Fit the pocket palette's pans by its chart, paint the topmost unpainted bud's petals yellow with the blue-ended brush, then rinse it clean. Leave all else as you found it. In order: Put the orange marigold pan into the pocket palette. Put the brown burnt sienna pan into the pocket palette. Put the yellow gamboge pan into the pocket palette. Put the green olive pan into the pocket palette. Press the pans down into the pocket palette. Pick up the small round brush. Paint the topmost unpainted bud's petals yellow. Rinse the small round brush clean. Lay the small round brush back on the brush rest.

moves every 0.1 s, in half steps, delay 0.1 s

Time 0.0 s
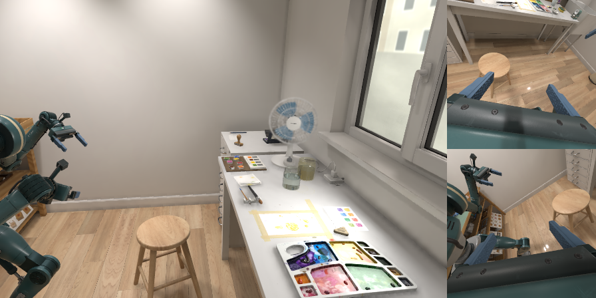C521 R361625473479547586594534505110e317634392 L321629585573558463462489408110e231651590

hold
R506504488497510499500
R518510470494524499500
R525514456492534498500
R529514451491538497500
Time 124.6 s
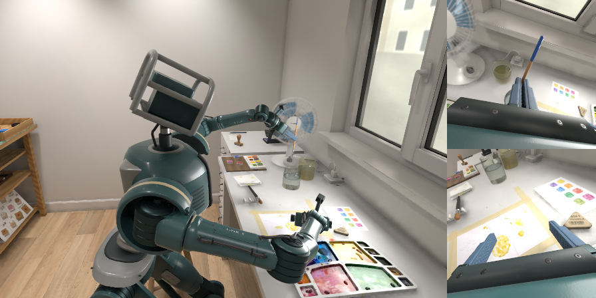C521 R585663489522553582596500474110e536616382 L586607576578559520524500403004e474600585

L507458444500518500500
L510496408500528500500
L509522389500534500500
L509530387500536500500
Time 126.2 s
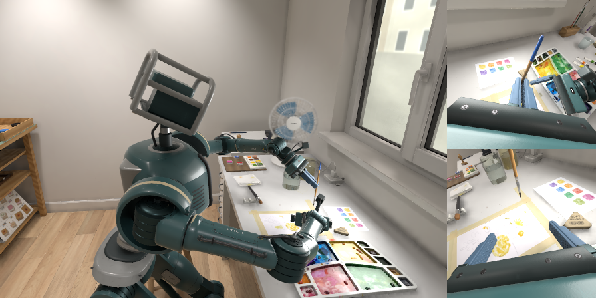C521 R585663489522553582596500474110e536615382 L593635501569559458448500415004e500618575

L501546487
L499530496
L500514500
hold
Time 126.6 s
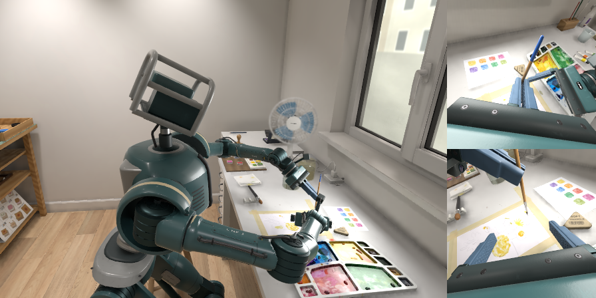C521 R585663489522553582596500474110e536616381 L593644498568559456445501416004e501621574

hold
hold
hold
R493480473 L503496491
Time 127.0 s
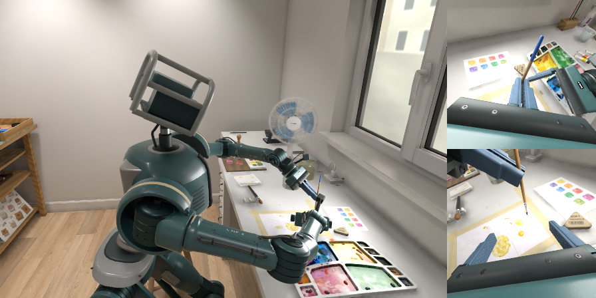C521 R585663489522553582596500474110e536616381 L593644498568559456445501416004e501621574

R484462445 L506492481500502500500
R481458423 L510490476
R475468418 L510490476
R474476413 L512490475
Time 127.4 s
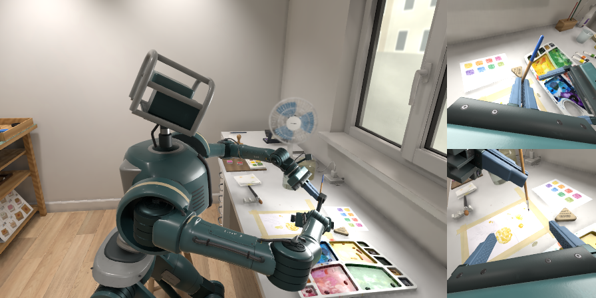C521 R582657478523553582596500473110e535611371 L594642495567559456445501417004e504622572

R474478409 L511490470
R472482407 L512494468
R473482404 L514494464
R472482407 L517496461500502500500
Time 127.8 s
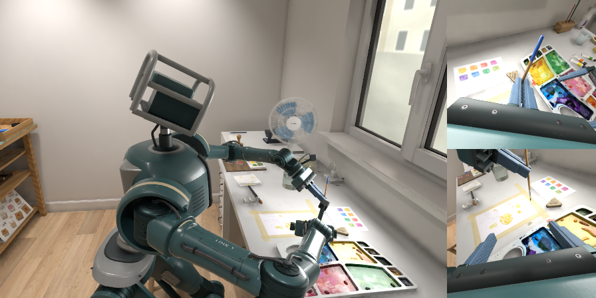C521 R577652459523553582596500473110e527608353 L597641488567559456445501417004e509624568

R475482411 L518498459
R478484423 L518500456
R481488440e456496457 L517502454
R490494468e479492480 L519502453
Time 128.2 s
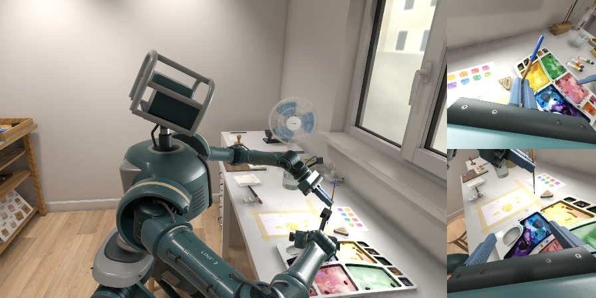C521 R572649441523553582596500473110e515609339 L601640480567559455444501417004e516626562

Re493496493 L519500453
R500502500 L518500456500502500500
L518500456
L517502454
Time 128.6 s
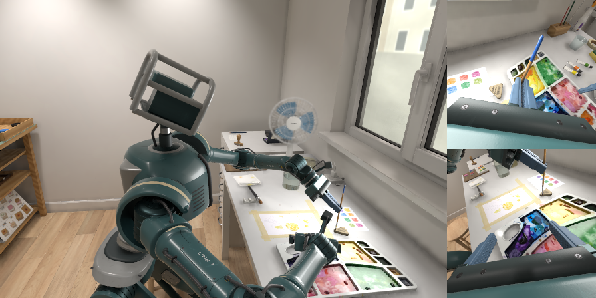C521 R571648439522553582596500474110e513608336 L605640470566559454443501418004e522627554

L519502453
L517504457
L515506463499502498500
L513512469
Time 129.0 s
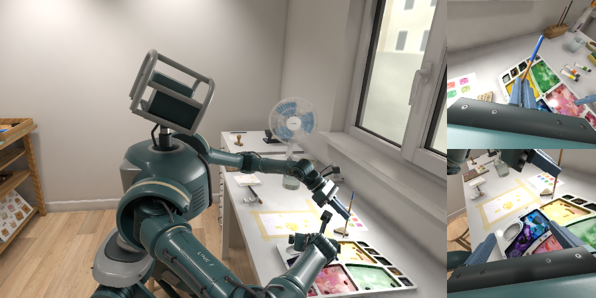C521 R571648439522553582596500474110e513608336 L608641461566559454443500418004e528628546

L512516475
L508518480
L505518482
L504516488
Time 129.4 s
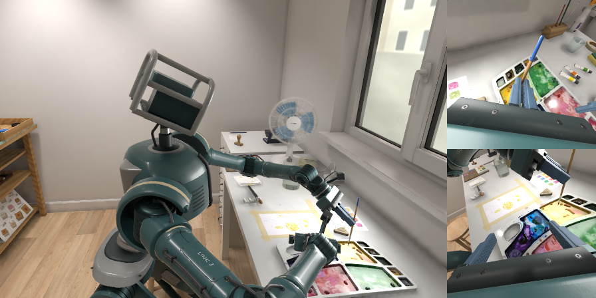C521 R571648439522553582596500474110e513608336 L611644456566559454442501418004e530630541

L503512491
hold
hold
hold
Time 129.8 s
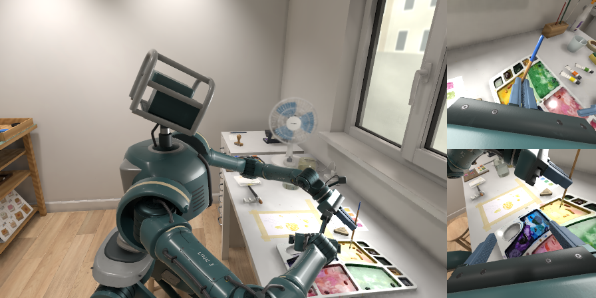C521 R571648439522553582596500474110e513608336 L611646454566559453442500418004e530631539

hold
hold
L500506500
L500512500
